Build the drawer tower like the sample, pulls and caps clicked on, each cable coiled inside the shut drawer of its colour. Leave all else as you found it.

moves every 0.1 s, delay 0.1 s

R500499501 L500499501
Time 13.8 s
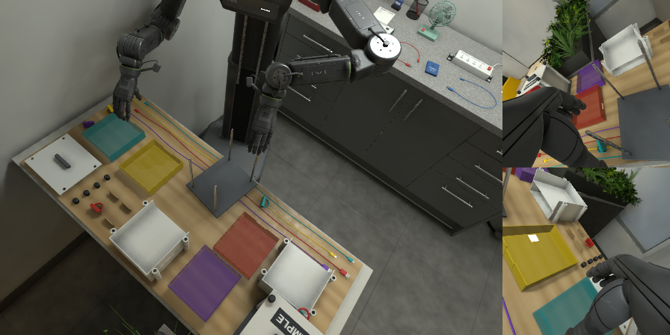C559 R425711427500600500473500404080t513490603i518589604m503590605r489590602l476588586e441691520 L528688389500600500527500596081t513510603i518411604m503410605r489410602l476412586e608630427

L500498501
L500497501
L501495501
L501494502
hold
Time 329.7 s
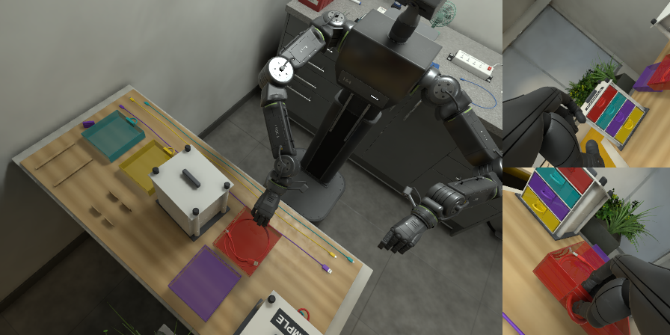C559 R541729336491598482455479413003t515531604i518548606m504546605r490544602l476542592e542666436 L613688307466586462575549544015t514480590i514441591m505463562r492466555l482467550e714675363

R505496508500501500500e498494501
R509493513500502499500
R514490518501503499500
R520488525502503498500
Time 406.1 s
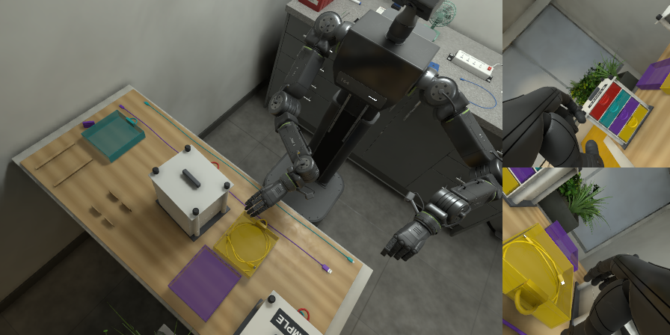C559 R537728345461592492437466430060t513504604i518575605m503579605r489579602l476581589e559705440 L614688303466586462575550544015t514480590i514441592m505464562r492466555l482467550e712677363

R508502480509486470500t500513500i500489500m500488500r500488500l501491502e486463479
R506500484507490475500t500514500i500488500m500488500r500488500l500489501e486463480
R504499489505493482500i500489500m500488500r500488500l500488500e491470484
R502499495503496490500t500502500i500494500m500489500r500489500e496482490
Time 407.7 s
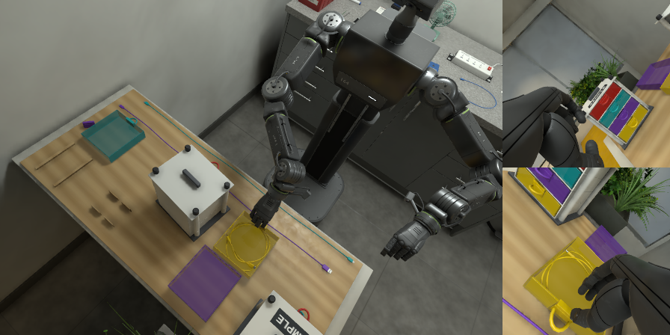C559 R542729337500600500443500418019t513523604i517555605m503555605r489556602l477557592e547682433 L614688303466586462575550544015t514480590i514441592m505464562r492466555l482467550e712677363

Re496466493
R500499503e500467491
Re503466492
Re507467490
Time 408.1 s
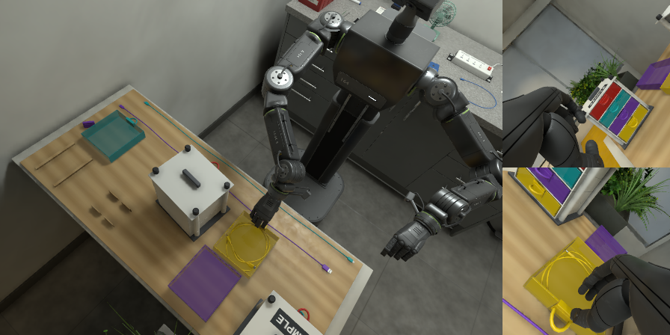C559 R542729337500600500443500418019t513524604i517555605m503555605r489556602l477557592e544667430 L614688303466586462575550544015t514480590i514441592m505464562r492466555l482467550e712677363

R499499503e510470489
Re511475490
hold
R499499502
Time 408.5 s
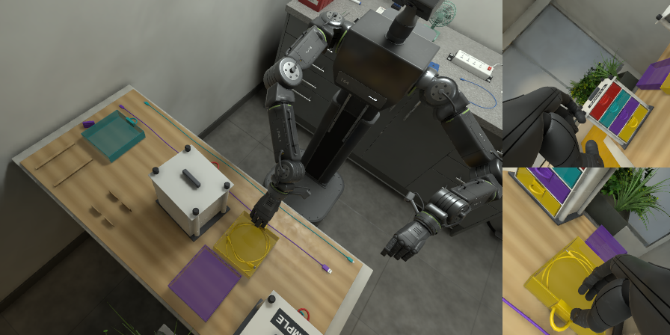C559 R542729337500600500443500418019t513524604i517555605m503555605r489556602l477557592e546658428 L614688303466586462575550544015t514480590i514441592m505464562r492466555l482467550e712677363

hold
hold
hold
R501503502
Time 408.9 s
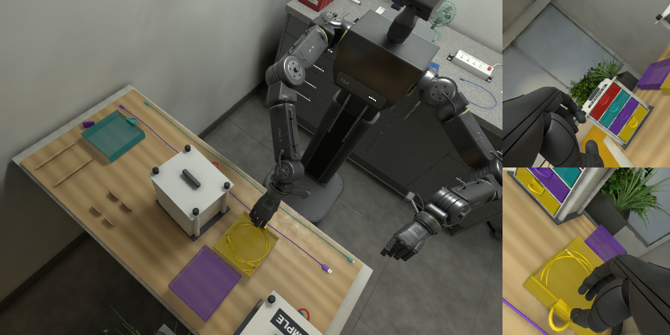C559 R541729337500600500443500418019t513524604i517555605m503555605r489556602l477557592e547657428 L614688303466586462575550544015t514480590i514441592m505464562r492466555l482467550e712677363

R501507502
R500514502e502518499
R499520501e503527499
R499524502e504530499
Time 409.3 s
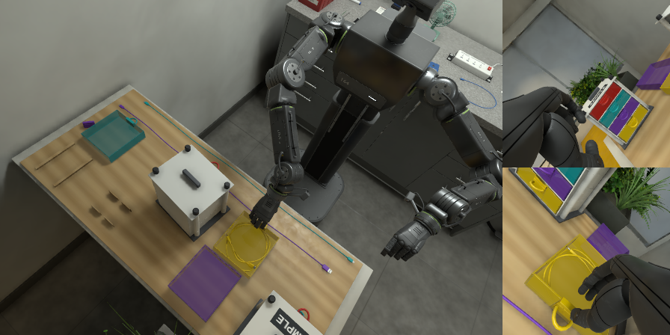C559 R541733337500600500443500418019t513524604i517555605m503555605r489556602l477557592e547659427 L614688303466586462575550544015t514480590i514441592m505464562r492466555l482467550e712677363

R499524502500501500500
R500519502
R501513502
R501507502
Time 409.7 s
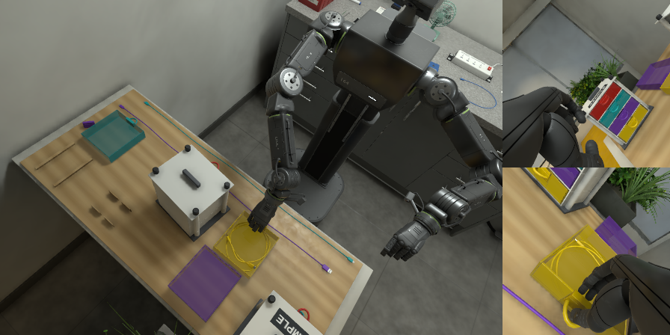C559 R541741337500600500443500418018t512524604i517555605m503555605r489556602l477557592e549668427 L614688303466586462575550544015t514480590i514441592m505464562r492466555l482467550e712677363

hold
Rt501497501
R500501502t501496501
Rt501495501
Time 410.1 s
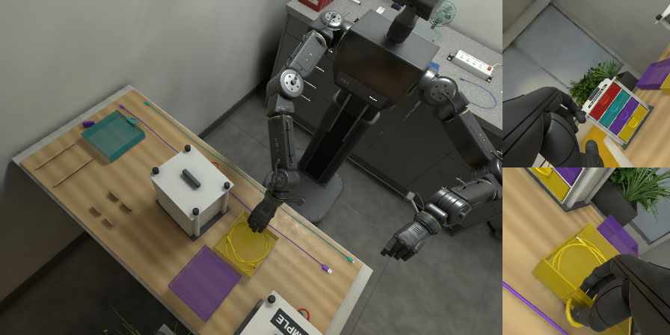C559 R541742337500600500443500418016t512526604i517555605m503555605r489556602l477557592e549669427 L614688303466586462575550544015t514480590i514441592m505464562r492466555l482467550e712677363

Rt501503501i500495500m500495500r500494500l500495500
hold
Rt500504500i500494500m500495500r500494500l500495500
Rt500506500i500494500m500495500r500494500l500495500
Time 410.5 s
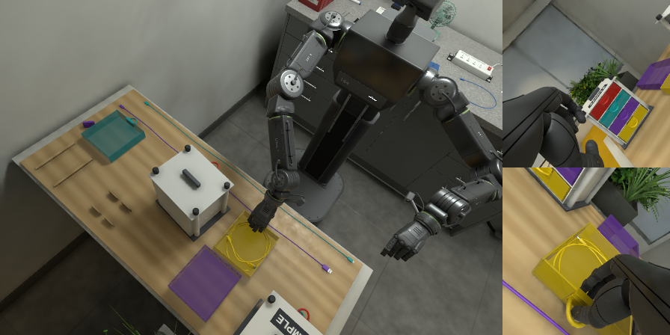C559 R541742337500600500443500418011t513527605i517551606m503551605r489551602l477553592e549669427 L614688303466586462575550544015t514480590i514441592m505464562r492466555l482467550e712677363

Rt500506500i500494500m500495500r500494500l500495500
Rt500501500i500498500m500494500r500494500l500495500
Rt501509497i500495498m500498499r501498499l500494500
Rt502524490i499487495m500495497r501495498l500495500
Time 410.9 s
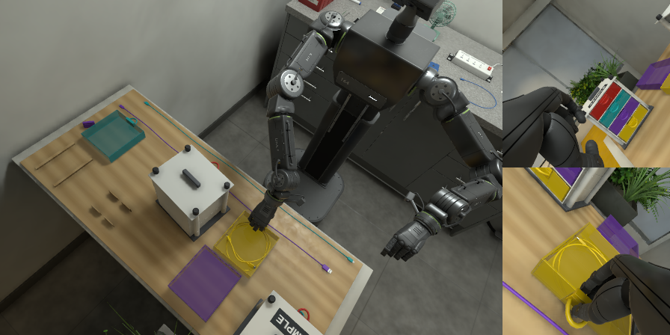C559 R541742337500600500443500418007t513528606i518548606m503547606r489546603l477547592e549669427 L614688303466586462575550544015t514480590i514441592m505464562r492466555l482467550e712677363

Rt505536480i499481491m500492494r501494497
Rt505538477i499480489m501490494
Rt505538478i499479490l500499500
Rt505537478i500479489
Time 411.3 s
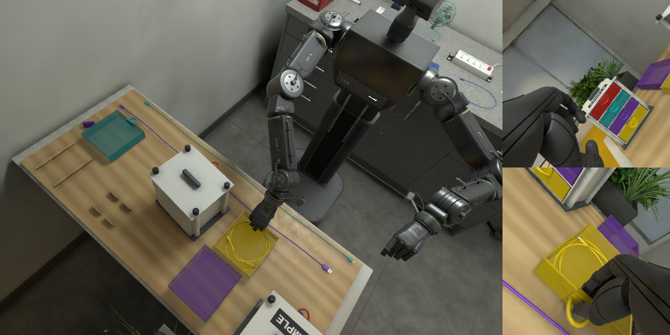C559 R541742337500600500443500418003t513531605i517547606m504547605r489546603l477543592e549669427 L614688303466586462575550544015t514480590i514441592m505464562r492466555l482467550e712677363

hold
Ri499478489
hold
hold
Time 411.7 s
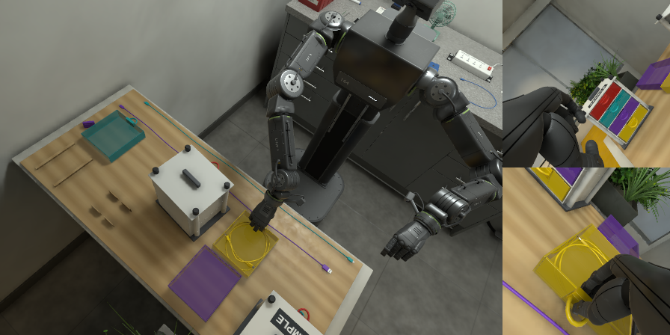C559 R541742337500600500443500418003t513531605i517547606m505547605r489546603l476543592e549669427 L614688303466586462575550544015t514480590i514441592m505464562r492466555l482467550e712677363

hold
hold
R501498503
hold
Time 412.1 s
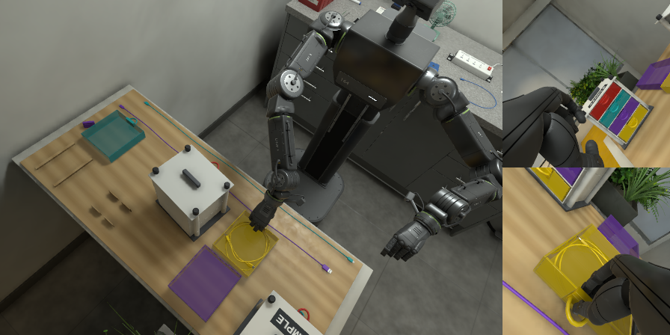C559 R541742337500600500443500418003t513531605i517547606m505547605r489546603l476543592e549669427 L614688303466586462575550544015t514480590i514441592m505464562r492466555l482467550e712677363

hold
hold
hold
R500498502499499501500
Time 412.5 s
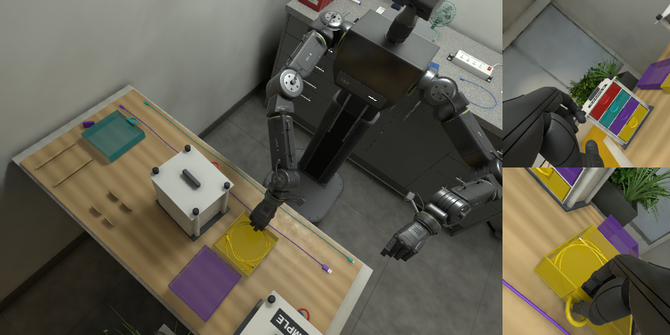C559 R541742337500600500443500418003t513531605i517548606m505547605r489546603l476543592e549669427 L614688303466586462575550544015t514480590i514441592m505464562r492466555l482467550e712677363

R501497503497498502500t503536479i499478489r501493497
R501496503494496504500
R501494503492494505500e487500509
R500490503490493506500
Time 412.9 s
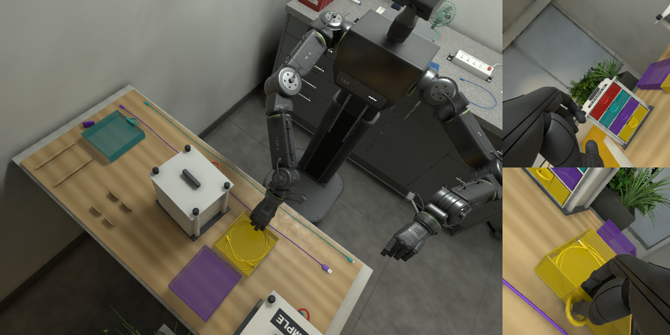C559 R541741337497600496446495416003t514531605i518548606m505547605r489545602l476543592e547668428 L614688303466586462575550544015t514480590i514441592m505464562r492466555l482467550e712677363

R501486504489493506500
R501480503491494505500
R501477503494496504500
R501475502496498502500t501534480i498475488m499489495
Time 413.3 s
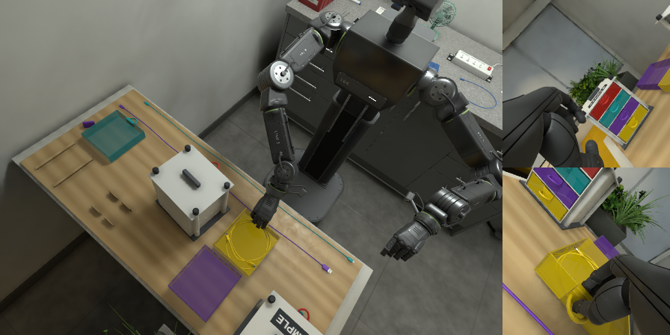C559 R541735338491598483454481414003t515532604i518549606m505547605r489545602l476543592e540665433 L614688303466586462575550544015t514480590i514441592m505464562r492466555l482467550e712677363

R500478502
R500483502
R500490502i499473486r502494497
R500495502
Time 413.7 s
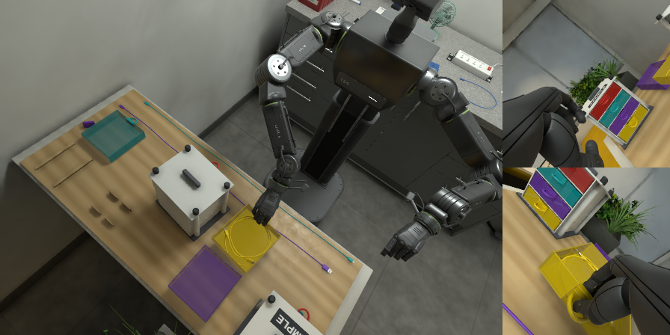C559 R541729338490598482454479414003t515533604i517550607m502547606r489544602l476543592e539662434 L614688303466586462575550544015t514480590i514441592m505464562r492466555l482467550e712677363

hold
Rt500533481
hold
hold
